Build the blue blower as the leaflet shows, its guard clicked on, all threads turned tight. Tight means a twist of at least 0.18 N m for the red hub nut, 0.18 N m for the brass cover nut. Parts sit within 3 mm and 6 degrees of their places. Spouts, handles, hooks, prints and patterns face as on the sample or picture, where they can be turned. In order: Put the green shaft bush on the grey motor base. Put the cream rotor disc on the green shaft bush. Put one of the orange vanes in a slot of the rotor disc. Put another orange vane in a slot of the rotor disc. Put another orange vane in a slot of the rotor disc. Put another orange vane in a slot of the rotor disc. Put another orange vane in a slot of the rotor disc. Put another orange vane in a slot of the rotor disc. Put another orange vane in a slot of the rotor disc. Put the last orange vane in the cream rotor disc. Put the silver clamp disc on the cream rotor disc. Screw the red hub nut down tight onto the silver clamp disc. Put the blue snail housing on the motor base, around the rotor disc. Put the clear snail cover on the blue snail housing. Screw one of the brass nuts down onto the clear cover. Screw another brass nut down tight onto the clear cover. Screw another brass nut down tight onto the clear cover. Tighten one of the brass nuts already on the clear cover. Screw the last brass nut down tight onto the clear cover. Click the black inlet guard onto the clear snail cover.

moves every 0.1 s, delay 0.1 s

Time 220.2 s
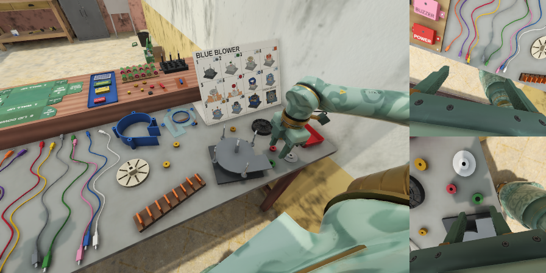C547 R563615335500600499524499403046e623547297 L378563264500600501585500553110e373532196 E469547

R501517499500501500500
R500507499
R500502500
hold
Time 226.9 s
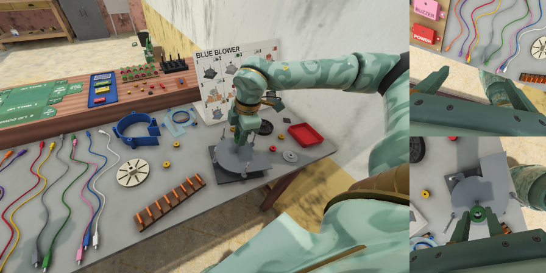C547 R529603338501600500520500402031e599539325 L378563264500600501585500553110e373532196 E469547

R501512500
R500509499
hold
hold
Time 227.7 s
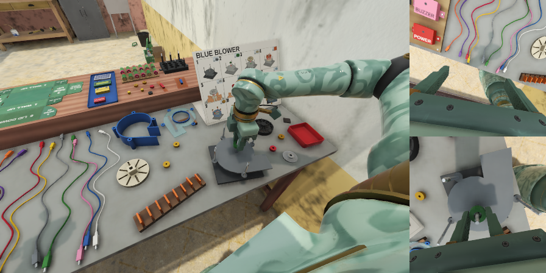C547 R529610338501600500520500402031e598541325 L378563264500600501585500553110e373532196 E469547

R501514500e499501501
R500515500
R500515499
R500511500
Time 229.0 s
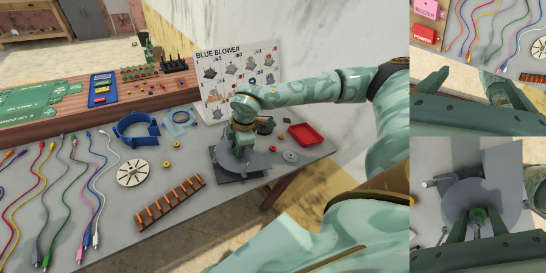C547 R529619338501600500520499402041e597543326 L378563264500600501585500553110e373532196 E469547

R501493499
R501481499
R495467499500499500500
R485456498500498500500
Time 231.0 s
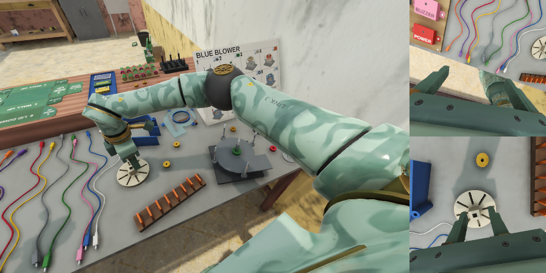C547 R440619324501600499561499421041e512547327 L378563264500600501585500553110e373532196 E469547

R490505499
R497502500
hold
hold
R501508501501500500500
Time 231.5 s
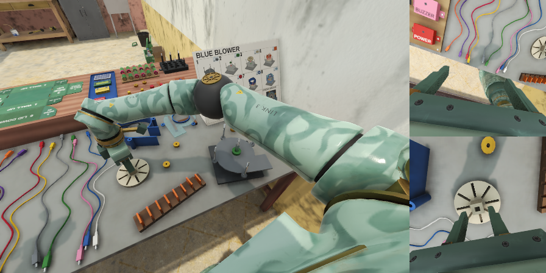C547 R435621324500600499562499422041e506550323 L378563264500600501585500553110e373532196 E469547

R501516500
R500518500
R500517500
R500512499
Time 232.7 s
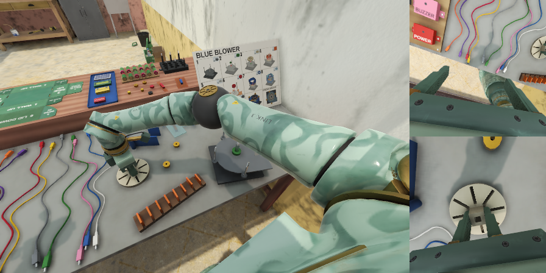C547 R435630324500600500562500422025e505556321 L378563264500600501585500553110e373532196 E469547

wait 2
R502488499500499500500
R506475500500498500500
R520465503500493500500
R536460505500488500500
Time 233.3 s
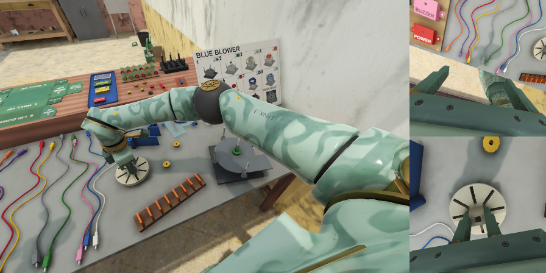C547 R437625324500600500563500423025e507552323 L378563264500600501585500553110e373532196 E469547

R548461506499485500500
R553466507499483500500
R555470507500481499500
R556472507500481499500
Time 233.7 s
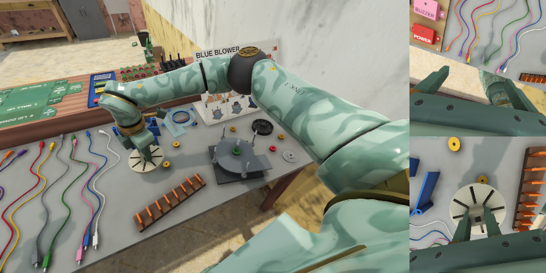C547 R455609327499600500578501438025e526540334 L378563264500600501585500553110e373532196 E469547

R558474507499481499500
R559477508499480499500
R559479508500480499500
R560480508500480499500
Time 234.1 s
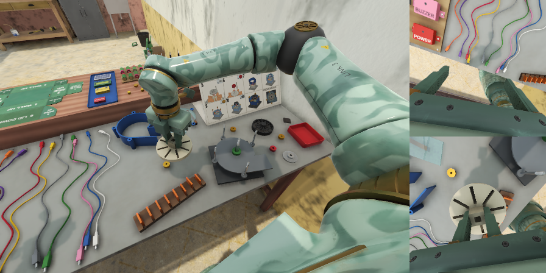C547 R480598331500600500593500463025e551531338 L378563264500600501585500553110e373532196 E469547

R560483508500480499500
R560485508500479499500
R562489508500479499500
R560494508500480499500e555502475
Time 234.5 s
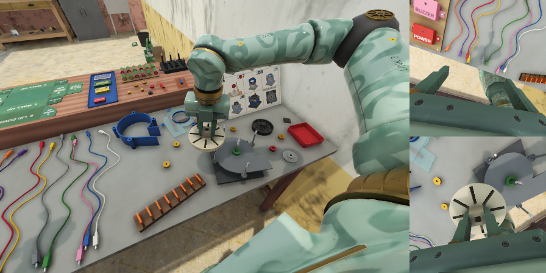C547 R505591335500600500600500493025e578527334 L378563264500600501585500553110e373532196 E469547

R550503507500483499500e543506477
R538510505499487499500
R522513503499492499500
R508511501
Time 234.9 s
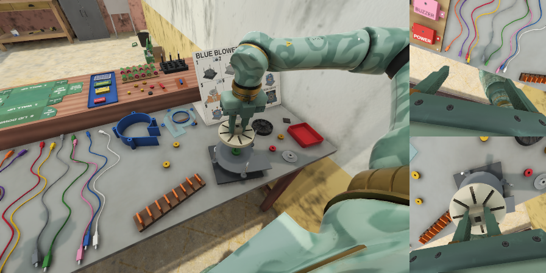C547 R527592338500600499598500519025e598530324 L378563264500600501585500553110e373533196 E469547

R502506500
hold
hold
R500503499
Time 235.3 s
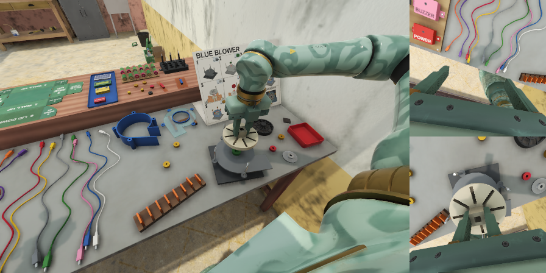C547 R529595338500600499598500521025e599532324 L378563264500600501585500553110e373533196 E469547

R500506500501501500500
R500505500
R500503500
R500502499
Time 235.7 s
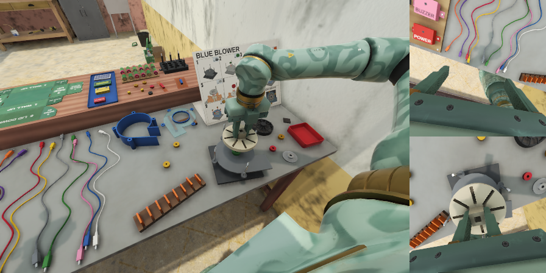C547 R529597338500600500598500520025e599533324 L378563264500600501585500553110e373533196 E469547

R500503499
R500505500
R500507500
R500510500
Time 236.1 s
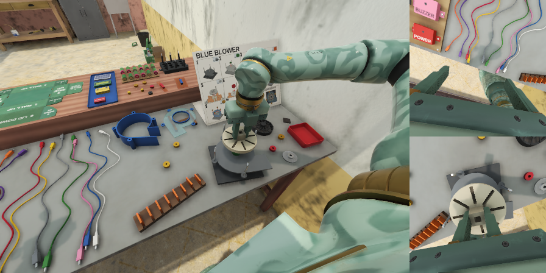C547 R529599338500600500598500520025e599533324 L378563264500600501585500553110e373533196 E469547

R500513499
R501512499
R501508499
R500504500
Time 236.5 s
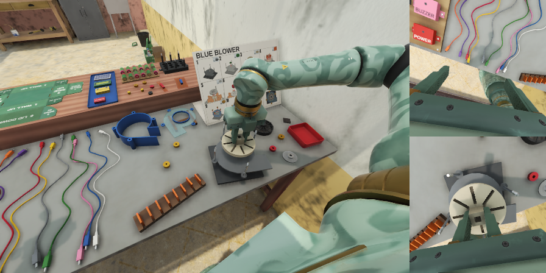C547 R529604338500600500598500520025e599535325 L378563264500600501585500553110e373533196 E469547

R500501500
hold
hold
R500502499
R500507499
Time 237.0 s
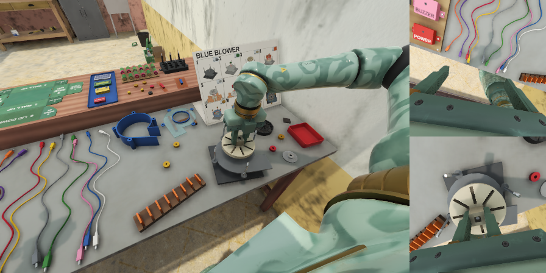C547 R529606338500600500598500520025e598535325 L378563264500600501585500553110e373533196 E469547

R500512500
R500514500
R500512499
R500508499
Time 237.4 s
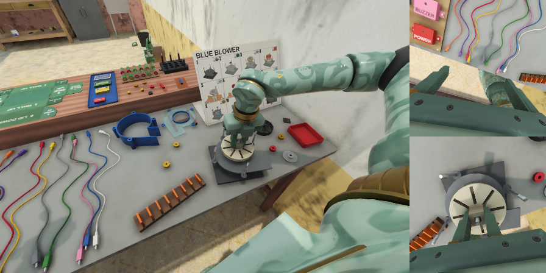C547 R529610338500600500598500520025e598537325 L378563264500600501585500553110e373533196 E469547

R500504500
hold
hold
hold
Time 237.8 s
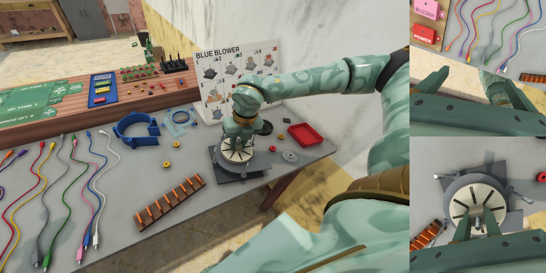C547 R529613338500600500598500520025e597538326 L378563264500600501585500553110e373533196 E469547

R500500500500499501511
hold
R501500499500500500500
hold
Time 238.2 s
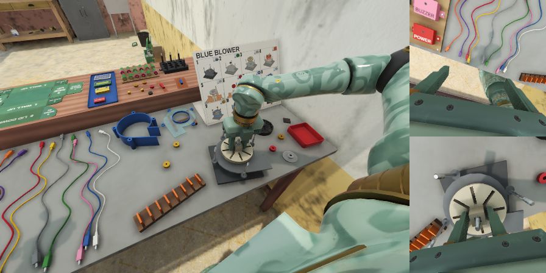C547 R529613338500600500598501521036e598538325 L378563264500600501585500553110e373533196 E469547

R500493500
R500481500
R500471500
R500465499e504486497
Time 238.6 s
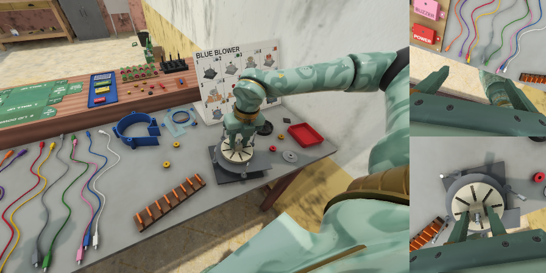C547 R529608338500600500598500521036e598537325 L378563264500600501585500553110e373533196 E469547

R497468494500499500500
R490479485500496500500
R480493474500491499479
R468505464500486500500
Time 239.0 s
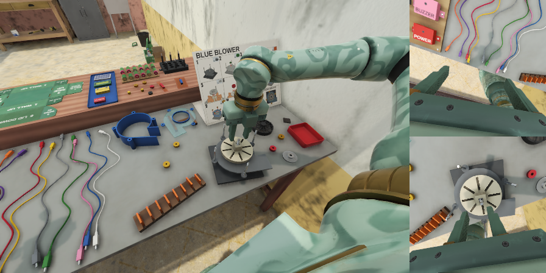C547 R526596334500600500597500525036e598532324 L378563264500600501585500553110e373532196 E469547

R459515461499484500500
R454522464499484500500
R453528472500485500500e440505523
R452533478500485501500e439511518
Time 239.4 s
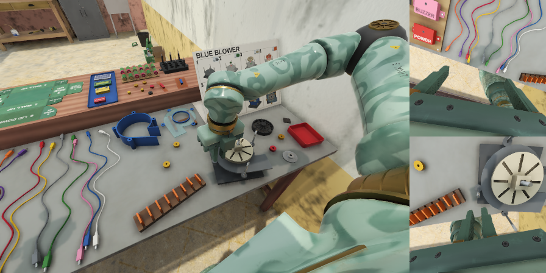C547 R508604318501600500588499547015e580531334 L378563264500600501585500553110e373532196 E469547

R457533485499487501500e446516511
R465531491499490501500
R474526495500493501500
R485517498500496501500
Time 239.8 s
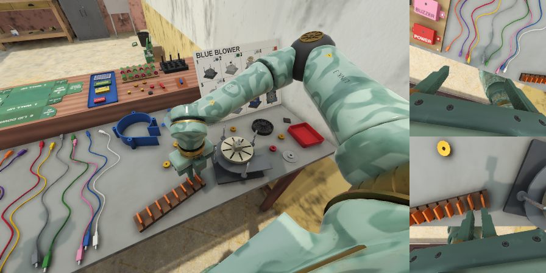C547 R491617312501600499579500562015e556536339 L378563264500600501585500553110e373532196 E469547

R493509499
hold
hold
R500500500
hold
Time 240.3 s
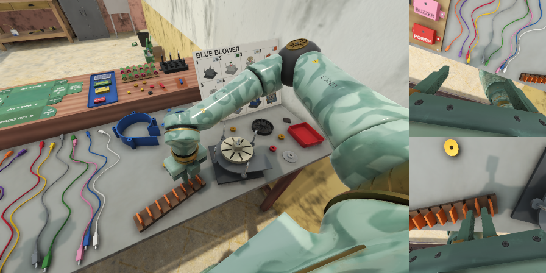C547 R488621312500600499577500564015e551540339 L378563264500600501585500553110e373532196 E469547

R500503500500499500500
R500508500500497500500
R500512500
R500514500
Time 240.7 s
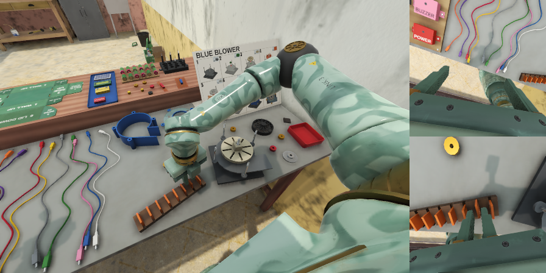C547 R488623312500600499575500566015e550541339 L378563264500600501585500553110e373532196 E469547

R500513499
R500509499
R501505500
hold
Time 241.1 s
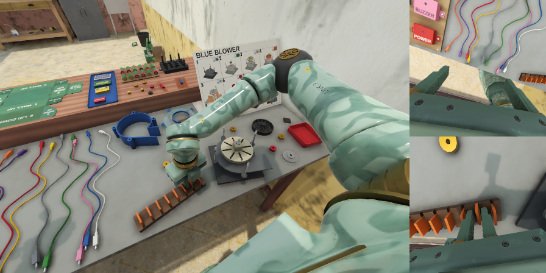C547 R488628312500600499575500566015e549544339 L378563264500600501585500553110e373532196 E469547

hold
R500499500500500500485
hold
hold
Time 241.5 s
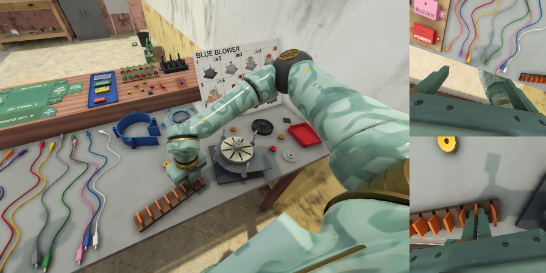C547 R488628312500600499575500566004e549544339 L378563264500600501585500553110e373532196 E469547

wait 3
R500489499
R501478501
R506473510500503500500
R512473523499507500500
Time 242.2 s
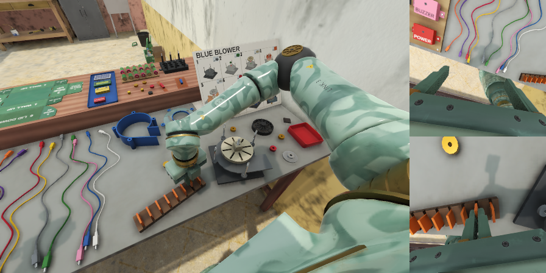C547 R488624312500600499576500566004e550542339 L378563264500600501585500553110e373532196 E469547

R521471536498511499500
R529469544497514499500
R537469544497516498500
R543471542497516498500
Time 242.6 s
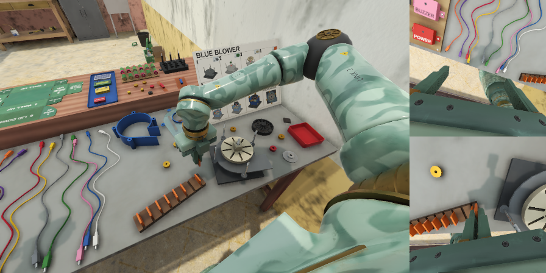C547 R496611327500600496585502553004e565535338 L378563264500600501585500553110e373532196 E469547

R549475537497516498500e543488485
R551481531497516497500
R547490523498514497500
R538500515498511498500
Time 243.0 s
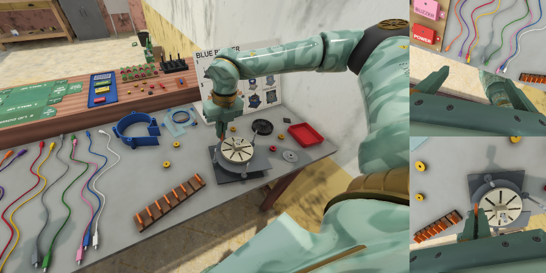C547 R516600343501600491595502531004e585530332 L378563264500600501585500553110e373532196 E469547

R522508507499506498500
R508511503
R501508501
hold
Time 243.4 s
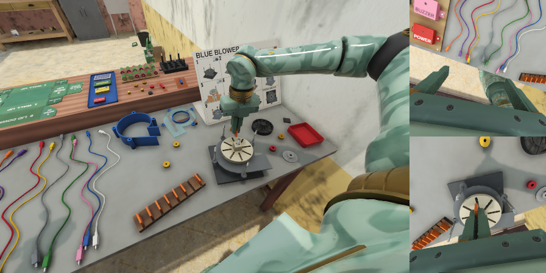C547 R527603348502599489598500521004e592532328 L378563264500600501585500553110e373532196 E469547

hold
hold
R500506498
R500512498
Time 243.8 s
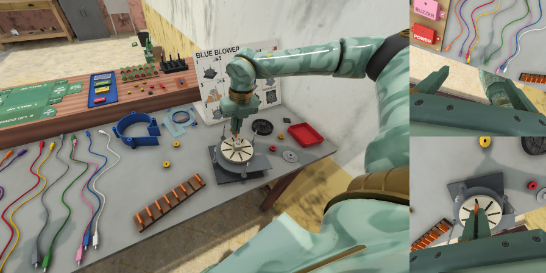C547 R527603348502599489598500521004e592533329 L378563264500600501585500553110e373532196 E469547

R500513498
R500510499
R501507499
R500504499
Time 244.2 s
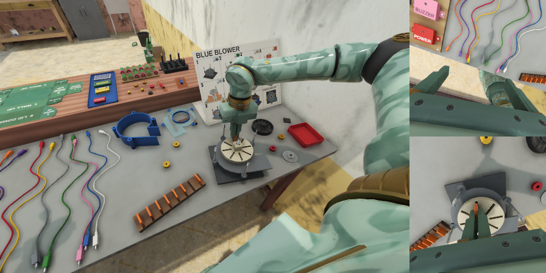C547 R527608347503599489598500521004e591535329 L378563264500600501585500553110e373532196 E469547

R500502500
R500501502
R500502501503500501500
R500503499506500501500
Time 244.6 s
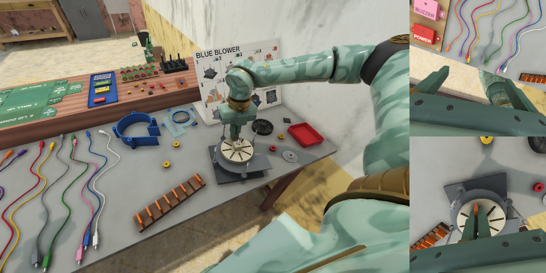C547 R527610347502599489598500521004e591535329 L378563264500600501585500553110e373532196 E469547

R501504499507500501500
R501505499506500501500
hold
R500500499501500501500
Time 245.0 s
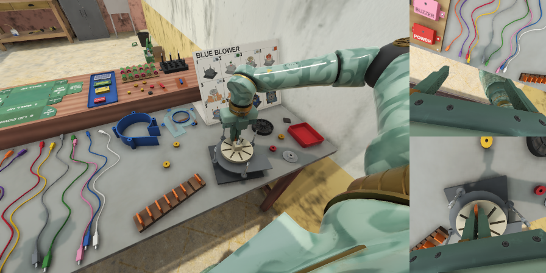C547 R527612347501600498598500521004e593536328 L378563264500600501585500553110e373532196 E469547

R500500499
hold
R500500499500500500512
hold
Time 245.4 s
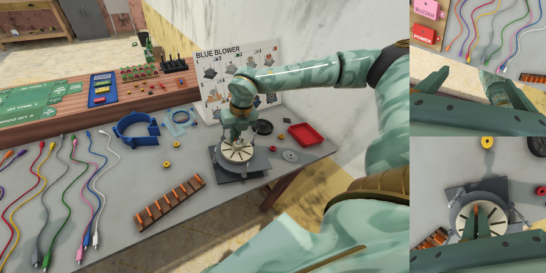C547 R527612347500600499598500521004e594536328 L378563264500600501585500553110e373532196 E469547

hold
hold
R500497500
R500486500
R499475499
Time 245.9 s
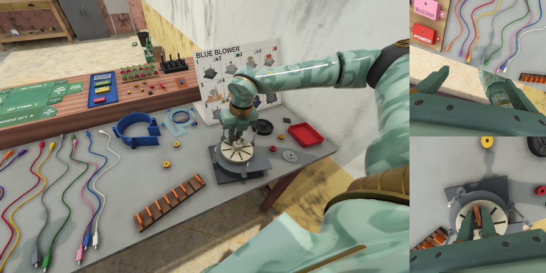C547 R527612347500600499598500521016e594536328 L378563264500600501585500553110e373532196 E469547

R490469496501497499500
R478470492501494498500e481481509
R462477482502489496500
R450485472503484495500
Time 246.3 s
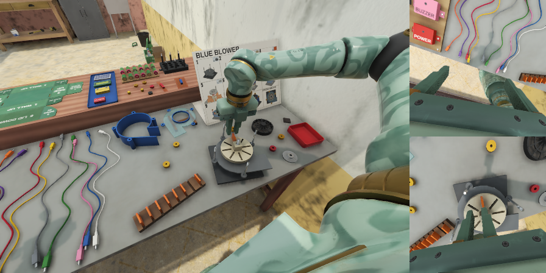C547 R522600345501600501597499525016e591531329 L378563264500600501585500553110e373532196 E469547

R450497462503482495500
R457510455502482495500
R467525453501484495500
R476538456501486496500
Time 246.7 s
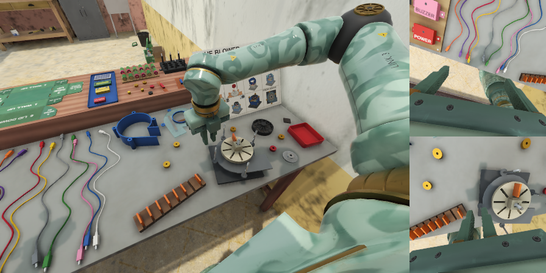C547 R502598330509599506587489549016e567525336 L378563264500600501585500553110e373532196 E469547

R485543469501491497500
R493543481500495499500
R498533491e487518501
R501519497
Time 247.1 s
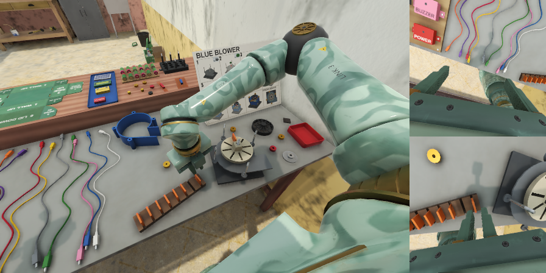C547 R495616316513599509578484561016e549534339 L378563264500600501585500553110e373532196 E469547

R501508499
R501502500500500500500
hold
hold
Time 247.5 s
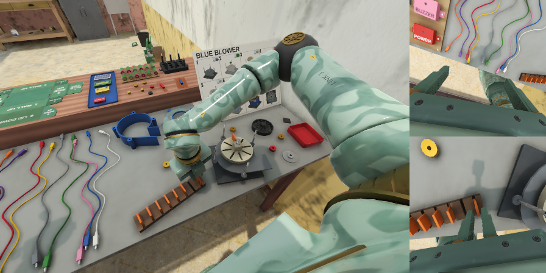C547 R495621315513599509578485561016e548537339 L378563264500600501585500553110e373532196 E469547

R500505500
R499511500500499500500
R500515500
R500515500
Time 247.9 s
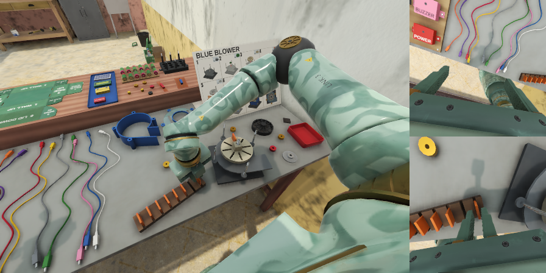C547 R495624315513599509577484562016e547538339 L378563264500600501585500553110e373533196 E469547

R500511500
R501506499
R500502499
hold
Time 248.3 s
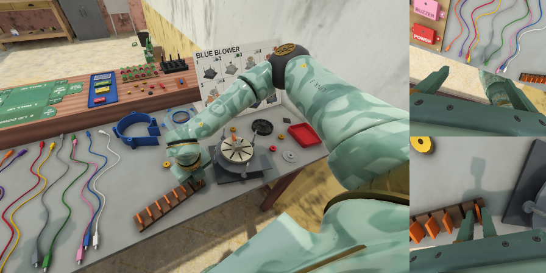C547 R495629315513599509577485562016e546541339 L378563264500600501585500553110e373533196 E469547

R500500500
R501500500500500500484
hold
hold
hold
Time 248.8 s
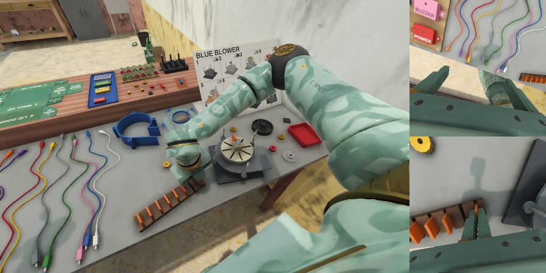C547 R495629315513599509577485562004e546542339 L378563264500600501585500553110e373533196 E469547

hold
hold
R500487499
R500473500
R503458502500499500500
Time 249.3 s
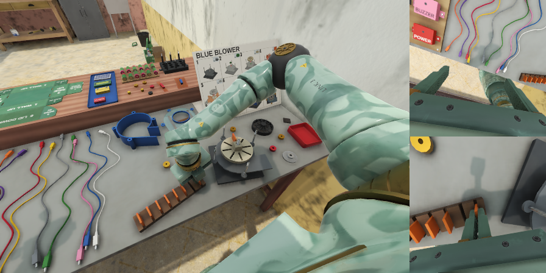C548 R495627315512599509577485562004e547540339 L378563264500600501585500553110e373532196 E469547

R506448506499498500500
R513445513497496500500
R520448520496494499500
R528459529494491500500
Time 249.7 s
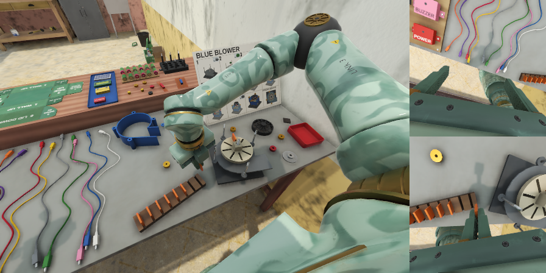C547 R497606318511599508575486565004e556528338 L378563264500600501585500553110e373533196 E469547

R535472536493489500500
R539490540492487501500
R538505540492487501500
R531516532494490501500
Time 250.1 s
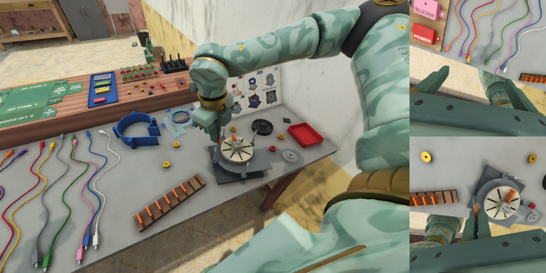C547 R511594333510600499564495577004e577523333 L378563264500600501585500553110e373533196 E469547

R522522522497493500500
R511521511499496500500
R503514504
R501507500
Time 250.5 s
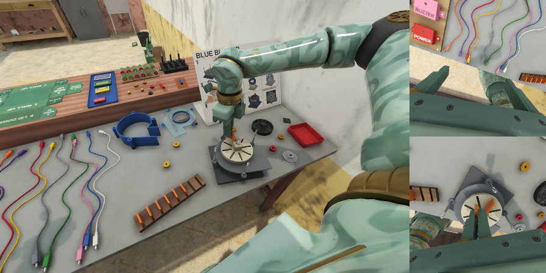C547 R520602343509599493555501584004e584528332 L378563264500600501585500553110e373533196 E469547

hold
hold
hold
R501506500
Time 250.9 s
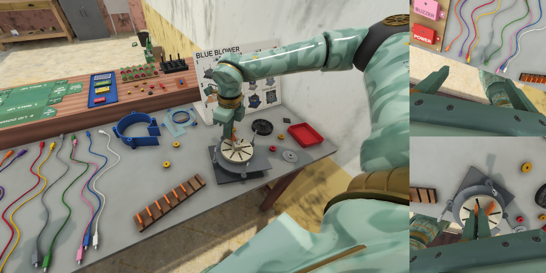C547 R521604343509599494554501584004e584528332 L378563264500600501585500553110e373532196 E469547

R501513500
R501513499
R501510499
R501507499
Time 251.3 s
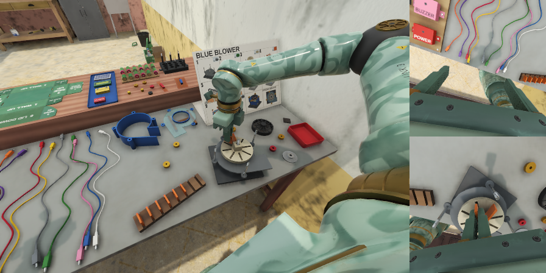C548 R521608343509599494554501584004e583530332 L378563264500600501585500553110e373532196 E469547

R501504499
R499502500
R498502501
R499502501502500502500
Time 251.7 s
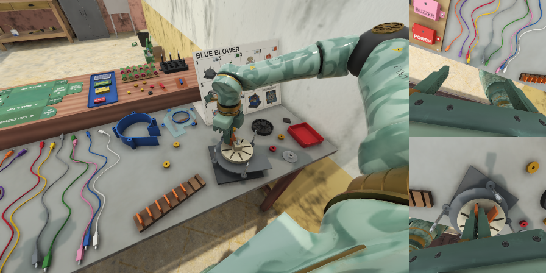C547 R521610343509599494554501584004e583531333 L378563264500600501585500553110e373532196 E469547

R501502500503500504500e510499496
R501504499504500506500
R501506499503500506500
R501503499502500504500
